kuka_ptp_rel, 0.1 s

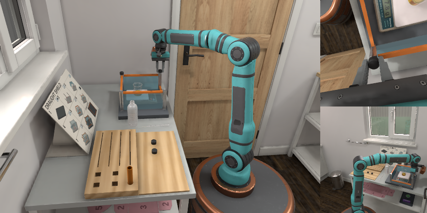R joints 26 4 94 0 82 39, 633 -280 969, 0 0 -100, 90 43 0, 24. Base. Camera 154 1159 1572, 27 -82 -50, -95 -33 2

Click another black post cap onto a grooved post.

PTP_REL {A1 0.00, A2 0.00, A3 0.28, A4 0.00, A5 -0.29, A6 0.00}
GRIP(0.3)
